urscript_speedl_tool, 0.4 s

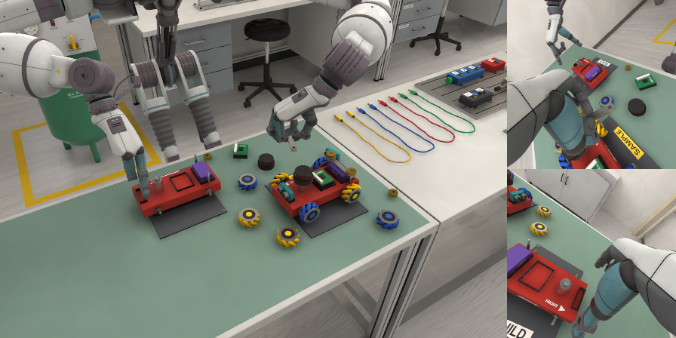R -300 647 756, 0 100 1, 51 1 -86, 85, tips 22 -14 152, 21 129 153, 9 54 93. L 92 624 856, 0 100 1, 98 -1 20, 1, tips 24 -42 133, 27 -71 135, 9 -56 79. Base. Camera 780, -1 64 77, 100 1 0

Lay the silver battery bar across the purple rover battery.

speedl(in_tool([0.000, 0.000, 0.000, 0.00, 0.00, 0.00]), a=5) # right
rq_move(72) # right
set_thumb([0.000, 0.000, 0.000]) # right
set_index([0.000, 0.000, 0.000]) # right
set_middle([0.000, 0.000, 0.000]) # right
speedl(in_tool([0.036, -0.272, 0.004, 0.01, 0.00, -0.35]), a=5) # left
rq_move(254) # left
set_thumb([0.000, 0.000, 0.000]) # left
set_index([0.000, 0.000, 0.000]) # left
set_middle([0.000, 0.000, 0.000]) # left
set_base([0.000, 0.000, 0.000])
